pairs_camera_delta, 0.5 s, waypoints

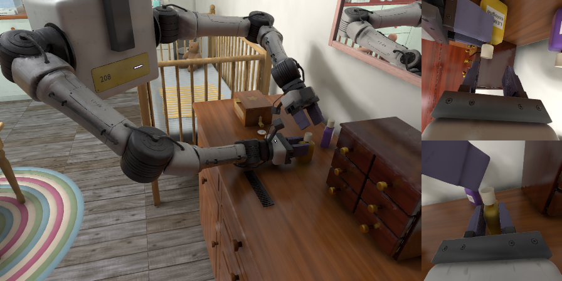R 278 17 895, 98 -10 16, 19 53 -83, 28. L 301 -56 873, 38 90 -22, 86 -26 43, 47. Base. Camera 557, 0 -84 -54

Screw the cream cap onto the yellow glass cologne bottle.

R: position x=+0 y=+0 z=+0 grip=-6 | L: position x=-2 y=-7 z=-13 rotation rx=+22.7 ry=-34.4 rz=+3.1 | base forward=+0 left=+0 turn_left=+0.0
